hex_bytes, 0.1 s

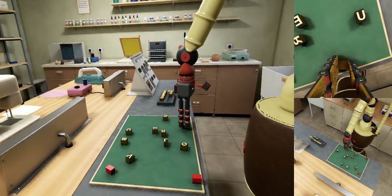R 153 360 738, 0 100 0, 44 0 90, 24. Base. Camera 400, -1 32 95, 100 4 0

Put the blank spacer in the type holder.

8037FF7E2800800800DDE800800800
